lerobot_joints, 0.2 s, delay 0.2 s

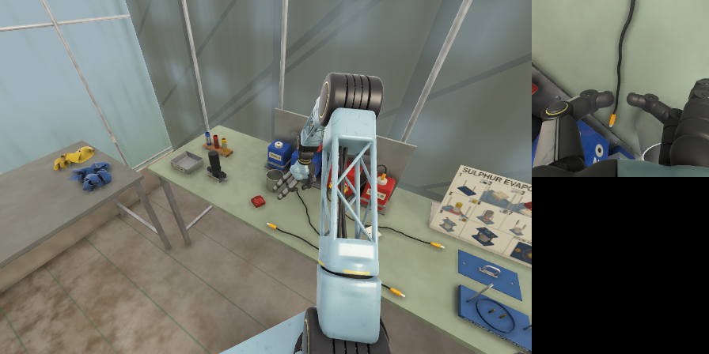R joints 30 46 6 93 -4 42 -108, 713 -313 903, 0 2 -100, 8 100 2, 19, tips 0 -22 157, 30 122 159, 0 20 160, -30 124 157. Torso joints 544. Base. Head -23 41. Camera 18 170 1704, 70 -30 -65, -39 -92 0
{"j1.pos": 30.1, "j2.pos": 46.4, "j3.pos": 5.8, "j4.pos": 92.6, "j5.pos": -4.4, "j6.pos": 41.8, "j7.pos": -108.4, "grip.pos": 12, "thumb_x.pos": 0.0, "thumb_y.pos": -21.8, "thumb_z.pos": 157.4, "index_x.pos": 30.3, "index_y.pos": 122.0, "index_z.pos": 159.4, "middle_x.pos": 0.0, "middle_y.pos": 20.1, "middle_z.pos": 159.9, "ring_x.pos": -30.3, "ring_y.pos": 124.3, "ring_z.pos": 157.2, "t1.pos": 544.5, "forward.pos": 0.0, "left.pos": 0.0, "turn_left.pos": 0.0, "pan.pos": -23.1, "tilt.pos": 40.9}

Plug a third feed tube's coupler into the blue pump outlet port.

{"j1.pos": 30.3, "j2.pos": 49.3, "j3.pos": 5.7, "j4.pos": 92.9, "j5.pos": -4.9, "j6.pos": 38.6, "j7.pos": -108.4, "grip.pos": 12, "thumb_x.pos": 0.0, "thumb_y.pos": -22.0, "thumb_z.pos": 157.5, "index_x.pos": 30.3, "index_y.pos": 125.3, "index_z.pos": 156.2, "middle_x.pos": 0.0, "middle_y.pos": 20.2, "middle_z.pos": 159.8, "ring_x.pos": -30.3, "ring_y.pos": 124.4, "ring_z.pos": 157.1, "t1.pos": 544.5, "forward.pos": -0.1, "left.pos": 0.0, "turn_left.pos": 0.0, "pan.pos": -23.1, "tilt.pos": 40.9}
